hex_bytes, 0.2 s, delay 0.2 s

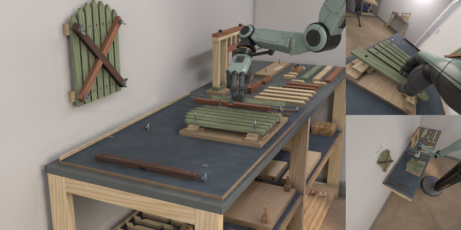R 250 479 1778, -5 99 -11, -46 -12 -88, 24, tips 19 33 148, 31 76 150, 8 76 150, -13 51 67. Base. Camera 580, -1 29 96, 100 2 0

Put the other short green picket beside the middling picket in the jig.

8027FC81D800800800EC8800800800800800800800800800800800800800800800
